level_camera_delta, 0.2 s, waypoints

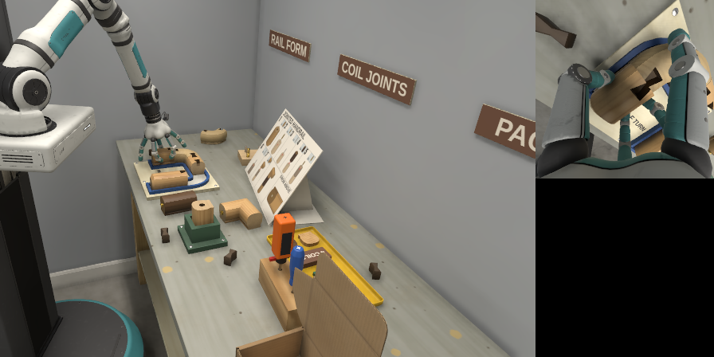R -365 680 1500, 19 98 11, 42 2 -91, 56, tips 0 -37 146, 90 -29 145, 20 29 146, -20 29 146, -89 -29 145. Base. Camera 1520, 3 45 89, 100 -7 0

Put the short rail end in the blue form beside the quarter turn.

R500507500500500500486t500518493i501500499m496485495r503486496l500500500 B500500500
